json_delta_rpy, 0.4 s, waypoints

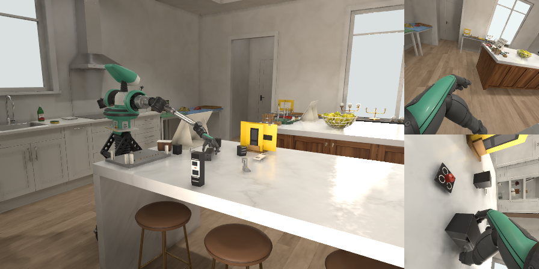R 203 -887 32, -48 -40 -79, 64 -76 -1, 72, tips 15 3 124, 24 91 125, 7 90 125, -10 40 66, -22 39 59. L 465 269 286, 32 -69 -65, -91 -41 0, 96, tips 15 12 123, 21 -106 124, 4 -106 125, -13 -107 122, -28 -104 102. Base. Camera -1088 -2272 519, 65 74 -19, 75 -66 0

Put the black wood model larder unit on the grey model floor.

{"right": {"position": {"x": -0.9, "y": -0.1, "z": -1.9}, "grip": 0.67, "thumb": {"thumb_x": 0.0, "thumb_y": 5.0, "thumb_z": 0.0}, "index": {"index_x": 0.0, "index_y": -4.0, "index_z": 0.0}, "middle": {"middle_x": 0.0, "middle_y": -4.0, "middle_z": 0.0}, "ring": {"ring_x": 0.0, "ring_y": -0.1, "ring_z": 0.0}, "little": {"little_x": 0.2, "little_y": 0.0, "little_z": 0.0}}, "left": {"position": {"x": 0.1, "y": 0.2, "z": -0.1}}, "base": {"forward": -0.2, "left": 0.0, "turn_left": 0.0}}
